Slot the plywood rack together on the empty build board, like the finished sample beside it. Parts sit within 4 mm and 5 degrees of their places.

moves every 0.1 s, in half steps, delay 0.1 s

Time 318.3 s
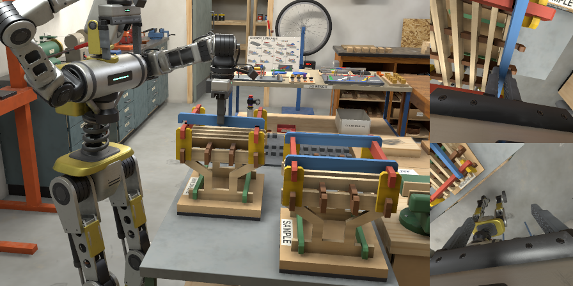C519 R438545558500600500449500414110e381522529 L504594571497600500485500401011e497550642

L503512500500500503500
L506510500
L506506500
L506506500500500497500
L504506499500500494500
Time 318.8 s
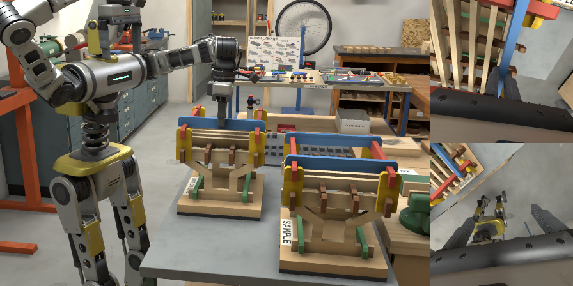C519 R438545558500600500449500414110e381522529 L504595571496600500485499401011e498551642

L503508500
L501512502
L501516502500500497500
L500520503
L500522503
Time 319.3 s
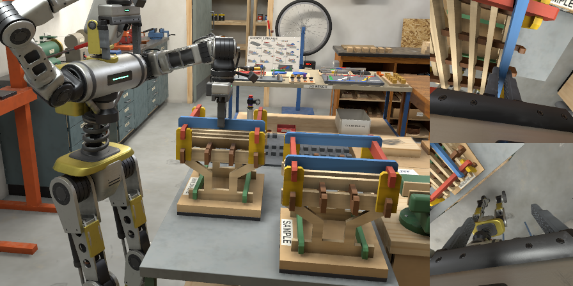C519 R438545558500600500449500414110e381522529 L504596571498600499486499401011e498551643

L501516502
hold
hold
L501516502502502499500
hold
L500514503502500499500
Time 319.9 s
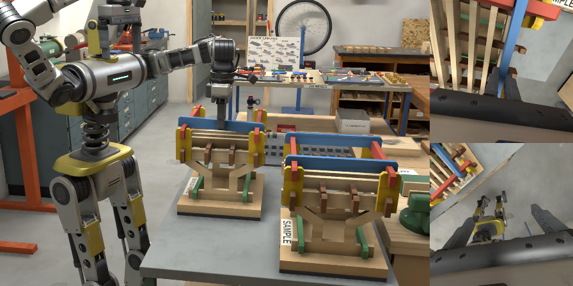C519 R438545558500600500449500414110e381522529 L504597571499600499485499401011e498551643

L500504503
L503496503
L503494503
L504496502
L504502502
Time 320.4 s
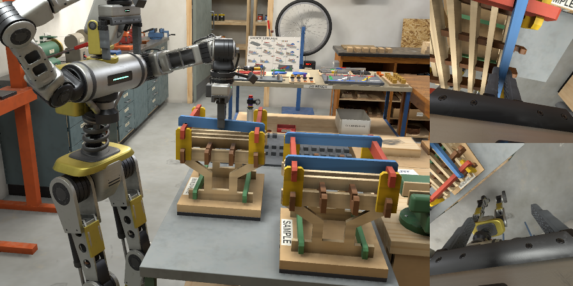C519 R438545558500600500449500414110e381522529 L504596571499600500486499401011e498551643

L503506500
L504510502
L504510502500502500500
L504512502
L503514503
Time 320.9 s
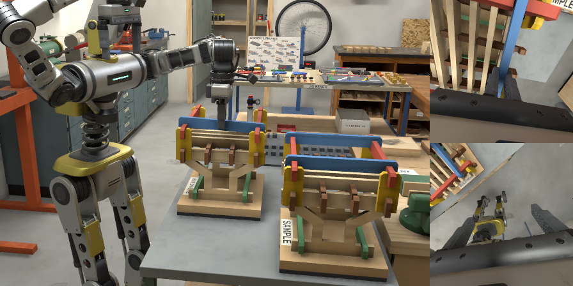C519 R438544558500600500449500414110e381522529 L505597571499600499485499401011e498552643

L500514503501498502500
hold
L501508502
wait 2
L502500499500500500500
hold
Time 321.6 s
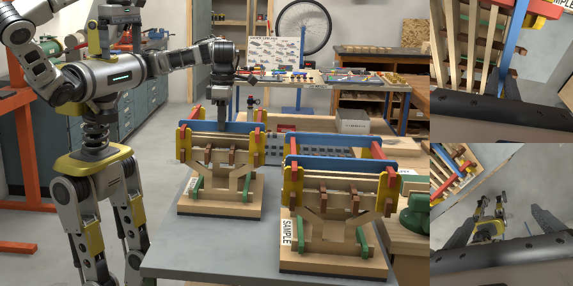C519 R438545558500600500449500414110e381522529 L505598571499600499486499401011e498552643

hold
hold
L500500500
hold
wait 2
L500500500500500500514
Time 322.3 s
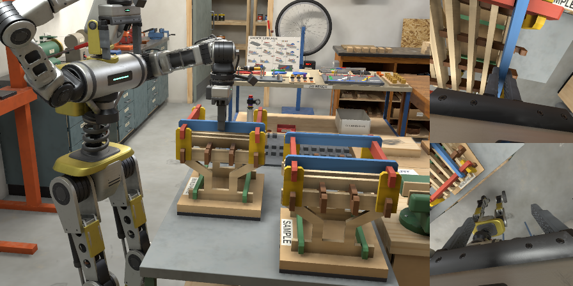C519 R438545558500600500449500414110e381522529 L505598571499600499486499401011e498552643

hold
hold
L501482502
L501456504500500500508
L502452527500492500500
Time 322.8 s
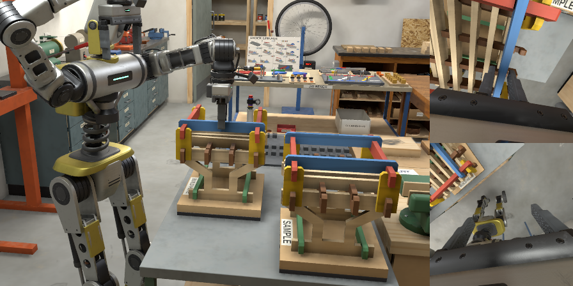C519 R438545558500600500449500414110e381522529 L505593572499600499486499401033e498550643

L504468563500478500500
L509494593500466500500
L508518604501462502500e539500606
L507532605501462502500e532506610
L507538605501462502500e523512609
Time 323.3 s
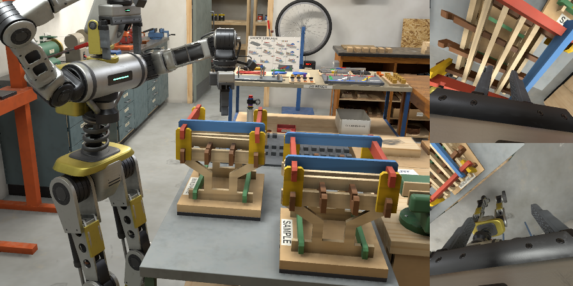C519 R438545558500600500449500414110e381522529 L507592592499600499511499401033e505548661

L507540605501462502500
L507540605501462502500
L507538605500462500500
L507538605500462500500
L507542603501464502500
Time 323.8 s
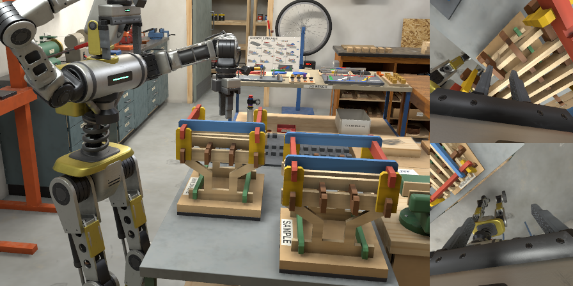C519 R438545558500600500449500414110e381522529 L509604624500600499549499413033e508555697

L507546600501464502500
L507550597503464500500e468524594
L506556595501466502500
L507558594500466500500
L507558594500466500500
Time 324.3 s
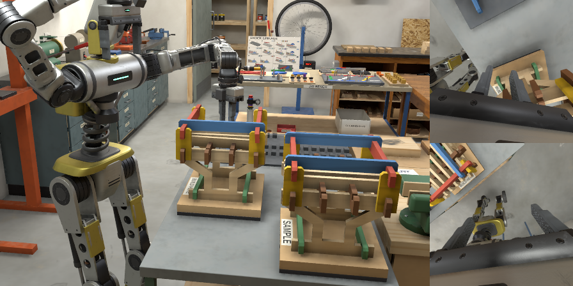C519 R438545558500600500449500414110e381522529 L511617648499600499573500432033e502561717

L506558593502466499500
L506560593502468499500
L507560594501468502500
L507558594500466500500
L507558594500466500500
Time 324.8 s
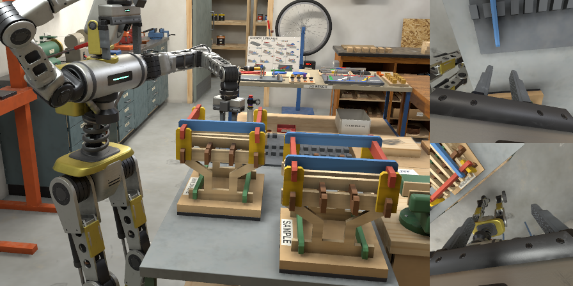C519 R438545558500600500449500414110e381522529 L513633674500600499591500458033e486571738

L506558593500466500500
L505552583502470499500
L504542565502476499500
L503524540500486500500
L502510517501494502500
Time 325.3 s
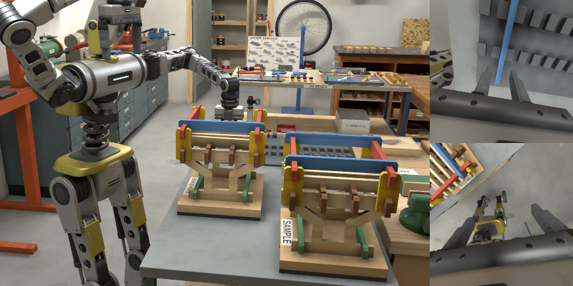C519 R438545558500600500449500414110e381522529 L515647696500600499599500485033e469574749

hold
hold
hold
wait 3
L499498498
hold
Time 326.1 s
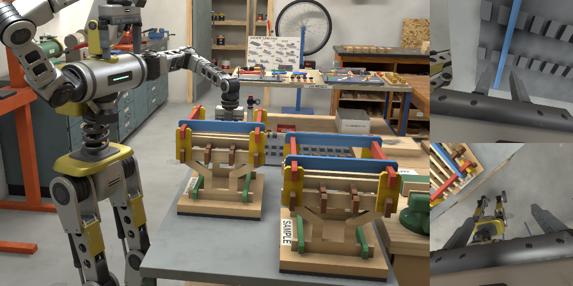C519 R438545558500600500449500414110e381522529 L515647696500600500599500485033e469573749

L500500500
hold
L501504504500500500492
L503510521
L504518541e475506508
L505524551e472508511
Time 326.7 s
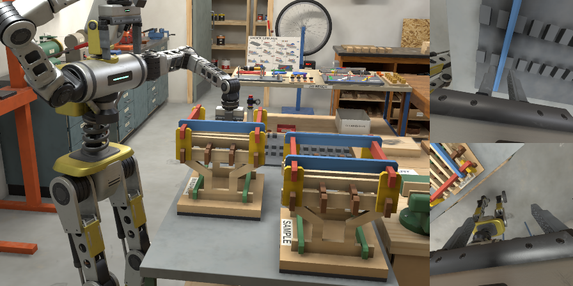C519 R438545558500600500449500414110e381522529 L515648699500600500599500485025e468573749

L506528550
L506532537
L504536523
L502534509
L500530503
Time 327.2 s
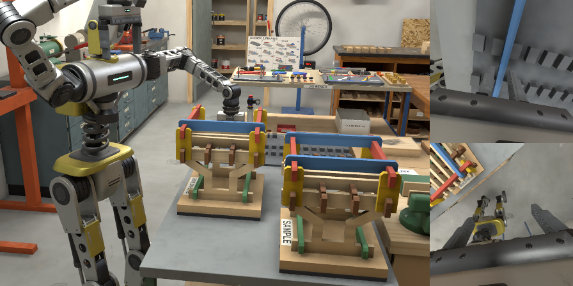C519 R438545558500600500449500414110e381522529 L517657709500600499599500485025e464574751

L500518500
hold
hold
L500498500500500500475
hold
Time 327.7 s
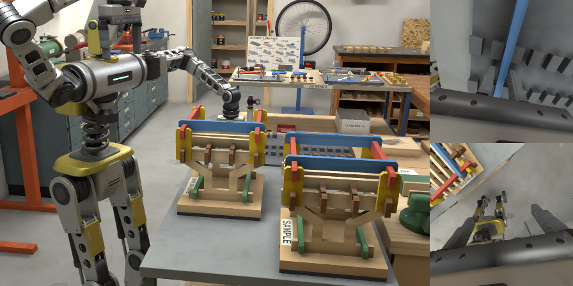C519 R438545558500600500449500414110e381522529 L517660709500600500599500485025e466574750

hold
hold
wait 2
L500470497
L499438490500504500500
L497420469500514500500
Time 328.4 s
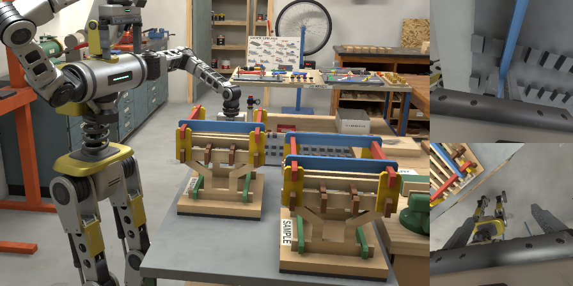C519 R438545558500600500449500414110e381522529 L517653708500600499599500484011e464574751

L497416444500526500500
L498418430500534500500
L497420426500536500500
L495420427500534500500
L495420427500534500500
